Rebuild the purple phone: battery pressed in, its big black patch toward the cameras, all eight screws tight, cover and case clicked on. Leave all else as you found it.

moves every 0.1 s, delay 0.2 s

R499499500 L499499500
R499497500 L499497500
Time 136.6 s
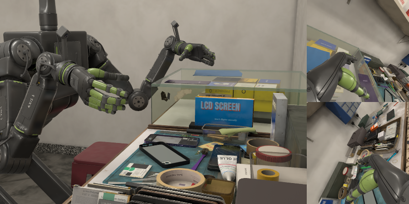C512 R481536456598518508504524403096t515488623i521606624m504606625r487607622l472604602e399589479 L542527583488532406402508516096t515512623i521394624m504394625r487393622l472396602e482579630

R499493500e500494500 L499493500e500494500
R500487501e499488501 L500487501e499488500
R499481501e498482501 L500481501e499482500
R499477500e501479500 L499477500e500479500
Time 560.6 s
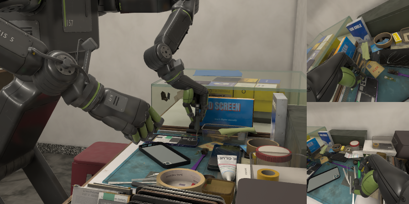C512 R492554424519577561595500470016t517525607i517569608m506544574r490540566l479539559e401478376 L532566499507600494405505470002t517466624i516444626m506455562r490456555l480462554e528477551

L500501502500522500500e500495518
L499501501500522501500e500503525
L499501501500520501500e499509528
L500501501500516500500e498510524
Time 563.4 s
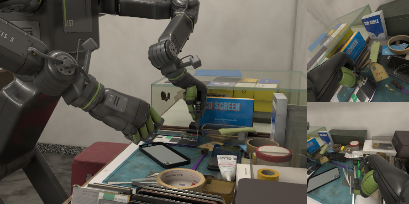C512 R492554424519577561595500470016t517525607i517569608m506544574r490540566l479539559e401478376 L532564499509600498432505427002t517466624i516444626m506455562r490456555l480462554e527486550

L498498499500445500500e494501477
L499498499500446500500e496500484
L499500500500445500500
L499500500499446500500
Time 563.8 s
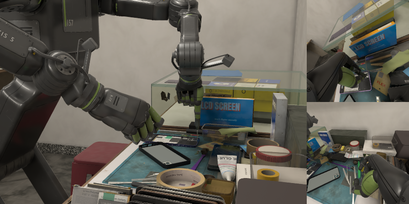C512 R492554424519577561595501470016t517525607i517569608m506544574r490540566l479539559e400477376 L532564498507600506517505402002t517466624i516444626m506455562r490456555l480462554e524487537

L500500500499446500500
L501500500500446500500
L500500500500446500500e503506521
L500500501500446500500
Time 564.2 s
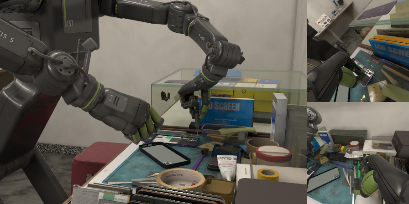C512 R492554424519577561595500470016t517525607i517569608m506544574r490540566l479539559e400478376 L532564497502600509577505436002t517466624i516444626m506455562r490456555l480462554e524492538

L501500501499453499500
L500500501499461499500
L500499501499471500500e500507528
L500499501500480500500
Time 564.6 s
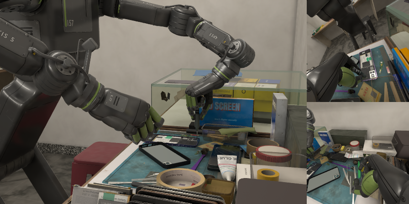C512 R492554424519577561595500470016t517525607i517569608m506544574r490540566l479539559e400478376 L532564497495600507599504512002t517466624i516444626m506455562r490456555l480462554e526495554

L499500501500490500500
hold
hold
hold
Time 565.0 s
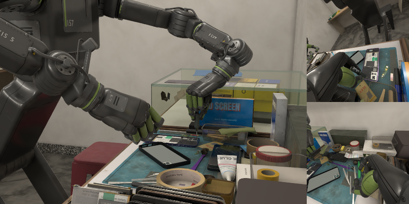C512 R492554424519577561595500470016t517525607i517569608m506544574r490540566l479539559e400478376 L532565497493600506595505530002t517466624i516444626m506455562r490456555l480462554e526496559

L499501502
L499502502
L499503501
L500502501
L500502501
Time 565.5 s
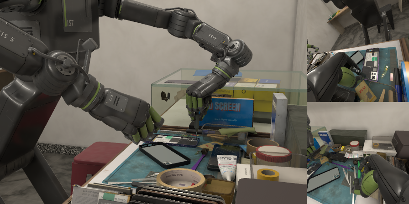C512 R492554424519577561595500470016t517525607i517569608m506544574r490540566l479539559e400478376 L532565497493600506595505530002t517466624i516444626m506455562r490456555l480462554e525497559

L499501501
L499501501
hold
hold
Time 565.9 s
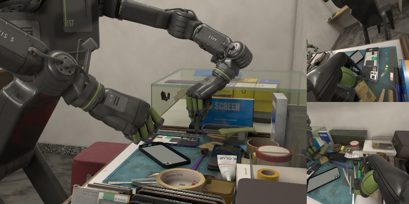C512 R492554424519577561595500470016t517525607i517569608m506544574r490540566l479539559e400478376 L532566497493600506595505530002t517466624i516444626m506455562r490456555l480462554e525497559

hold
hold
hold
hold
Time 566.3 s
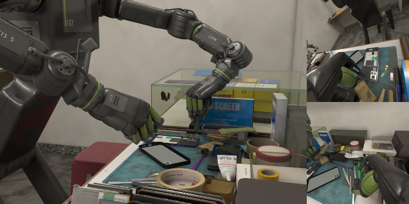C512 R492554424519577561595500470016t517525607i517569608m506544574r490540566l479539559e400478376 L532566497493600506595505530002t517466624i516444626m506455562r490456555l480462554e525497559

hold
L498501502500506500500
L498502502500513500500
L498502501500518500500
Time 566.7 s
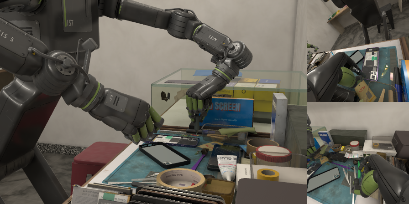C512 R492554424519577561595500470016t517525607i517569608m506544574r490540566l479539559e401478376 L532566497493600506596505529002t517466624i516444626m506455562r490456555l480462554e525497558

L499501501500521500500
L499501501500522500500
L499502502500523500500
L498502502500523500500
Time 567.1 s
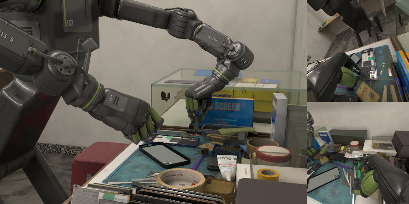C512 R492554424519577561595500470016t517525607i517569608m506544574r490540566l479539559e401478376 L532566497495600508600505507002t517466624i516444626m506455562r490456555l480462554e525497552

L498501502500523500500
L499501502500522500500
L499502502500522500500
L499502502500523500500
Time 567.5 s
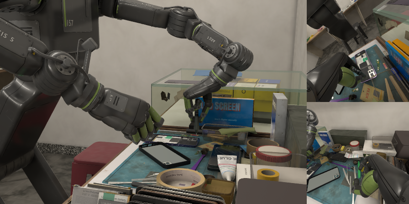C512 R492554424519577561595500470016t517525607i517569608m506544574r490540566l479539559e401478376 L531566497497600509596505474002t517466624i516444626m506455562r490456555l480462554e524496545

L499501502500523500500
L499501502500523500500
L499502502500522500500
L499502502500520500500
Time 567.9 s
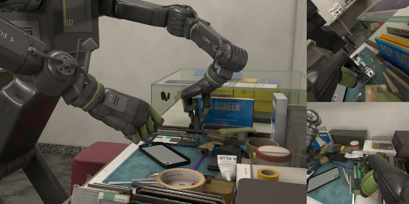C512 R492554424519577561595500470016t517525607i517569608m506544574r490540566l479539559e401478376 L531566498500600509580505441002t517466624i516444626m506455562r490456555l480462554e523494539

L499502501500516500500
L499502501500510500500
hold
hold
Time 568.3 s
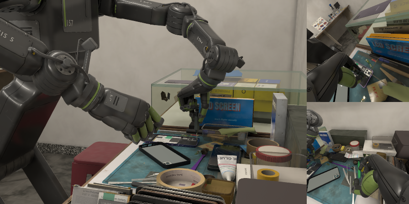C512 R492554424519577561595500470016t517525607i517569608m506544574r490540566l479539559e401478376 L531566498503600509562505422002t517466624i516444626m506455562r490456555l480462554e523493537

hold
hold
hold
hold
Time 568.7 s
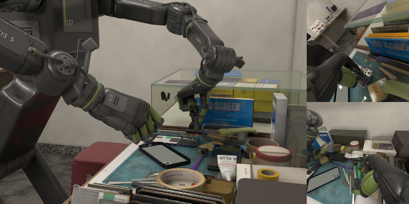C512 R492554424519577561595500470016t517525607i517569608m506544574r490540566l479539559e401478376 L531566498503600509561505421002t517466624i516444626m506455562r490456555l480462554e523493537

hold
hold
hold
hold
